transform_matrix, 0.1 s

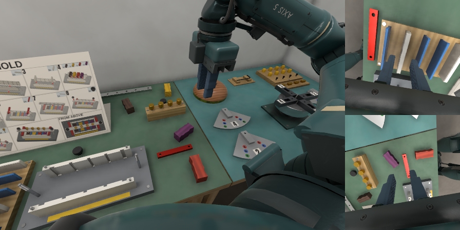R 326 -284 249, 0 1 -100, -97 26 0, 29. L 431 304 85, 0 -1 -100, 97 -26 0, 31. Base. Camera 99 -44 464, 61 -38 -69, -53 -85 0
right matrix: -0.258 -0.966 0.005 0.326 -0.966 0.258 0.007 -0.284 -0.008 -0.003 -1.000 0.249; gripper: 0.029
left matrix: 0.255 0.967 -0.002 0.431 0.967 -0.255 -0.006 0.304 -0.007 0.000 -1.000 0.085; gripper: 0.031
base: 0.000 0.000 0.000

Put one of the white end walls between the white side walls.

right matrix: -0.258 -0.966 0.003 0.327 -0.966 0.258 0.000 -0.309 -0.001 -0.003 -1.000 0.243
left matrix: 0.257 0.966 -0.001 0.431 0.966 -0.257 -0.006 0.304 -0.007 0.000 -1.000 0.085
